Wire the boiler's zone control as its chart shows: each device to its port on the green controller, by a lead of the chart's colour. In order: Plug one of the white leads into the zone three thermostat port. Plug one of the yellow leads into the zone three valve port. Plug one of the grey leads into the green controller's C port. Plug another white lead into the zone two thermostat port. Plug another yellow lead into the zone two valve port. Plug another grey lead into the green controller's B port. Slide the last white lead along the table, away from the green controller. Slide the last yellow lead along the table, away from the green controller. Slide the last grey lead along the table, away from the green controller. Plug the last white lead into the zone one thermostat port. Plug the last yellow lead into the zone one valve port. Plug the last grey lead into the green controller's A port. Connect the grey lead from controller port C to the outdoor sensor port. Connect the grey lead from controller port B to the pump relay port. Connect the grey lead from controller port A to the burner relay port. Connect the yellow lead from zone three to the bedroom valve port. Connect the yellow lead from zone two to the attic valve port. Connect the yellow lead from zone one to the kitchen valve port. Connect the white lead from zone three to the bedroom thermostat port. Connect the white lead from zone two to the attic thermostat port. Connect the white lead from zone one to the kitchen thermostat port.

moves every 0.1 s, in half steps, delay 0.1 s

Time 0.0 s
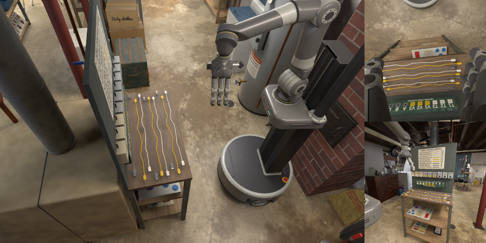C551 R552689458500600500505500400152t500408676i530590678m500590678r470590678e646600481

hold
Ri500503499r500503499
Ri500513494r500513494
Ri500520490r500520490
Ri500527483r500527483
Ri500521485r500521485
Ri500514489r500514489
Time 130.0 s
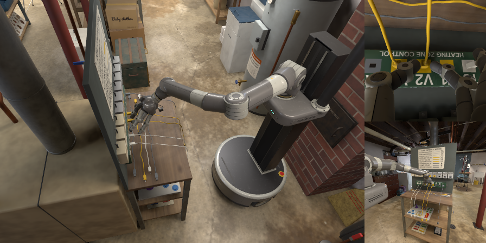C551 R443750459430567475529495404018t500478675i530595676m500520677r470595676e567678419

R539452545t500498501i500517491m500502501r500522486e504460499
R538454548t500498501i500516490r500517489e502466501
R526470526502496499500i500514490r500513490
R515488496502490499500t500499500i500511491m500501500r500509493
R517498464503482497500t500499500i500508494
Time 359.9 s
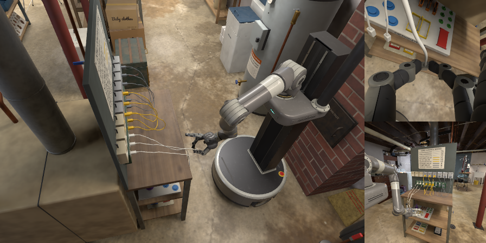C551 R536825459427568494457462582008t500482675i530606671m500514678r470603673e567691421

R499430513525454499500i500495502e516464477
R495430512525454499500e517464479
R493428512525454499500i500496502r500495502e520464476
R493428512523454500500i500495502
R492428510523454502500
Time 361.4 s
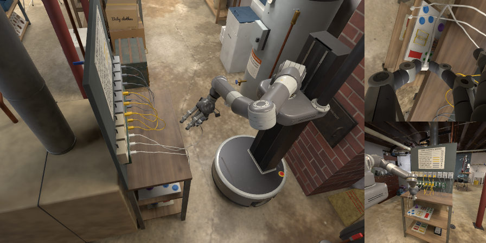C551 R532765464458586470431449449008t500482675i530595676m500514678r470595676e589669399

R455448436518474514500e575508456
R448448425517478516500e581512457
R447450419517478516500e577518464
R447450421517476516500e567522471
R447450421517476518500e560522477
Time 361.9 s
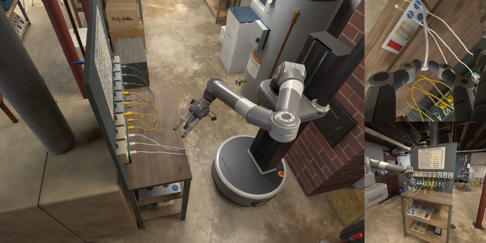C551 R518751445454585475453453426008t500482675i530595676m500514678r470595676e609672388

R447450421517478518500e550524484
R447450421515478517500e538528487
R447450421515478517500
R447452421517478518500
R448454423517476518500e517526495
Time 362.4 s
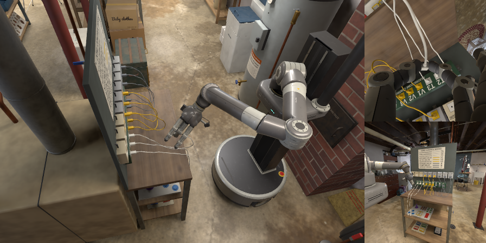C551 R503737423447582478478461410008t500482675i530595676m500514678r470595676e621679383

R448458423515476517500e504530501
R445466428515478517500e495536504
R443478431517478518500
R444490432517476518500
R442490433515476517500e479534508
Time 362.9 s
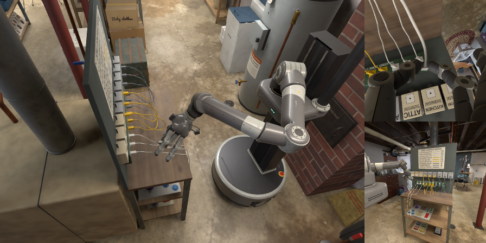C551 R488727402439577479504476403008t500482675i530595676m500514678r470595676e622687384

R443494437515478517500e474540511
R447496444515480517500e476532511
R456496452512482513500e478528512
R468498467507486511500e482518509
R480498481504492507500e489510505
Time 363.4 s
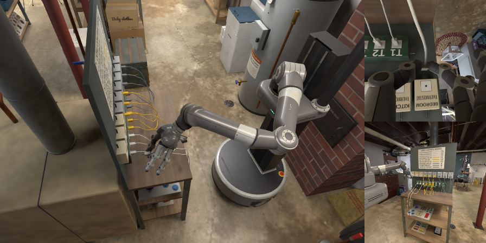C551 R473726386434572477525492404008t500482675i530595676m500514678r470595676e615695387

R492498492
hold
hold
hold
R492490500499498502500
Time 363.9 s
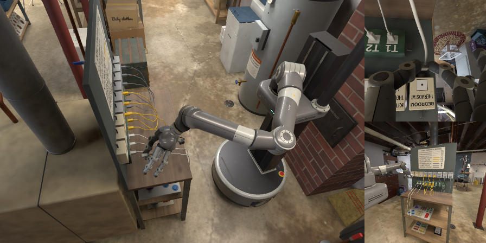C551 R472726385433571477527494404008t500482675i530595676m500514678r470595676e614697387

R481478499
R468466498499498502500
R462462496497498503500
R465472495e470490512
R476484496499500502500e480500510
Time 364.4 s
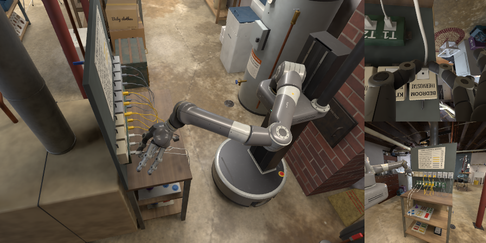C551 R464718384432569474529493405008t500482675i530595676m500514678r470595676e608692389

R487496497
hold
hold
hold
R498498499502500499500
R493498498
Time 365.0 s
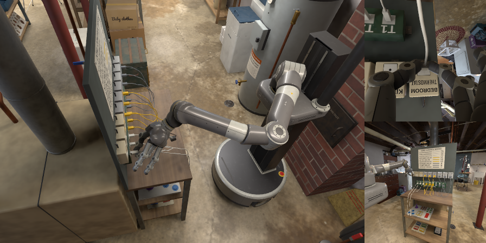C551 R462717383432568474529493405008t500482675i530595676m500514678r470595676e605692390

R489498497
R484500496
R482500497
R481500497
R478500496
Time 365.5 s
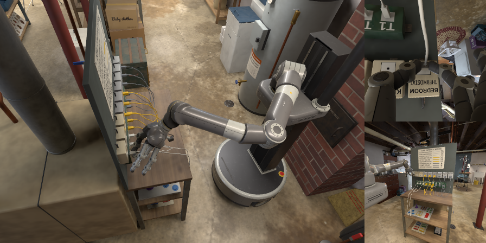C551 R459717382432569475529494405008t500482675i530595676m500514678r470595676e602691391

R478500496
R480502495
hold
hold
R498500501
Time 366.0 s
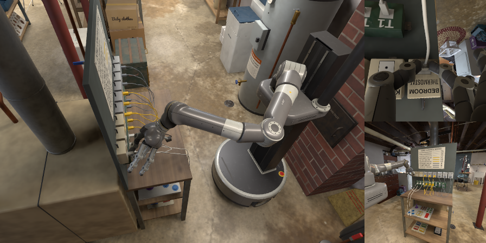C551 R457717382432569475529494405008t500483675i530595676m500514678r470595676e600690393

R507500502
R507500502
hold
hold
R494500502
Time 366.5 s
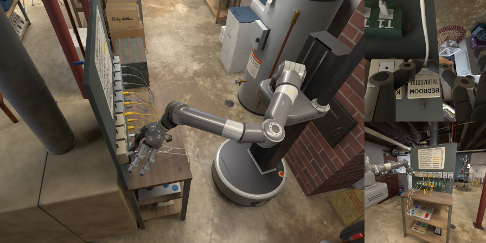C551 R457717382432568475529494405008t500482675i530595676m500514678r470595676e601690392

R485500498e484504509
R485498498
Rt500516493i500499500m500475488
R496500499t500505498m500491497
R502500501t500499500i500501500m500501500
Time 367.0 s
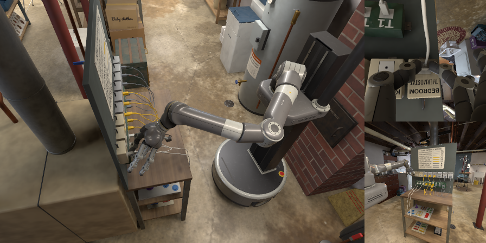C551 R457717382432569475529494405008t500483675i530595676m500514678r470595676e600691393

R502500501t500498500i500501500m500501500
Rt500497500m500502500
R505494503t500496500m500503500
R512488505t500493500i500514493m500508499r500514493
R526472520t500495500i500520489r500520489
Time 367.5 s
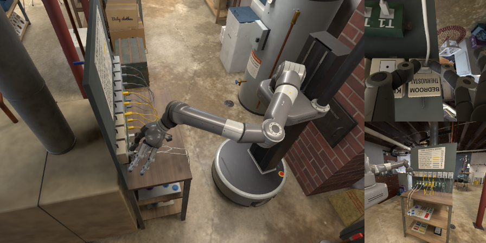C551 R458716382432568475529494405017t500478675i530596676m500519678r470595676e601690392

R537458535i500519488m500504500r500520488e525482487
R539450543i500513491r500516489e523478487
R536456546i500510492r500511491e520472488
R529474536499502496500i500507494r500507494e518478491
R525492522496506495500i500504496e513490494
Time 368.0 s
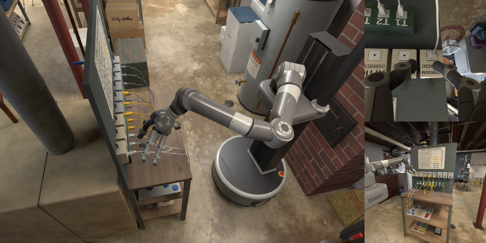C551 R467705392431568474529493405026t500474675i530622660m500524678r470622660e607685388

R535512521493512491500r500502498
R550524530489516489500i500504496
R566532538486520485500i500503497
R576534543483524482500i500503497e550486484
R581538546482526480500i500503497e550484484
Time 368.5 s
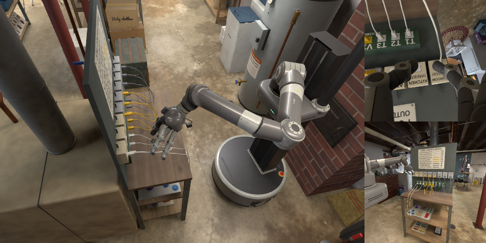C551 R481711400435572476514481403026t500474675i530620661m500524678r470624657e615682385

R582544548482526480500i500503497e546482487
R578548549482526478500i500503497e537480492
R573550548482526478500i500506494e533478493
R570558549482526480500i500507494e524478497
R565560548482526480500e515478500
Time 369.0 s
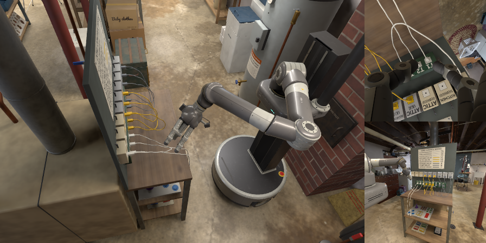C551 R503724414443579477485463408026t500474675i530618663m500524678r470624657e628678382

R563564549482526478500i500504497e506478500
R563564547482524480500i500503497e501474502
R565564548482524480500e498478501
R564564551480526481500e485482504
R562566551480526481500e478478504
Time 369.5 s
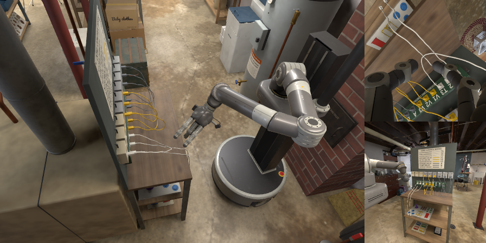C551 R522742427452584475456452424026t500474675i530624657m500524678r470624657e631672382

R561566549482526480500e469476509
R558564544480526481500e461480509
R550566538479528483500e453486511
R537568527480532487500e458492512
R525570516476536490500e458498512
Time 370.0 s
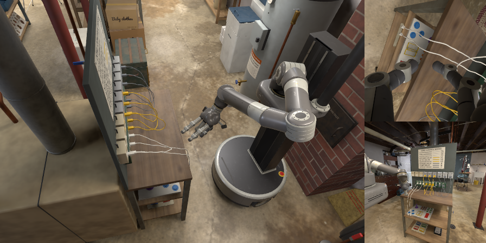C551 R537761439458585470431448450026t500474675i530625657m500524678r470624657e621667384

R516570506475540492500e458504514
R506572500476542494500e460506513
R503572497476542494500e463512510
R503572497476544496500e463518514
R505572496476544496500e464522514
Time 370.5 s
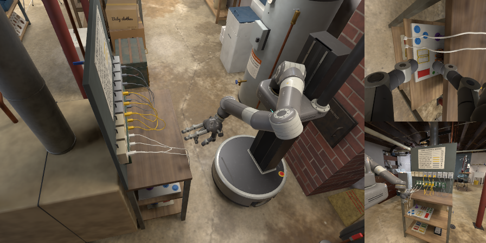C551 R540781440450580468416446495026t500474675i530625657m500524678r470624657e609668388

R505572496474542497500e461528515
R505572496474542497500e464534514
R503572497476544496500e469534515
R505572496476544494500e467534517
R505572495474542495500
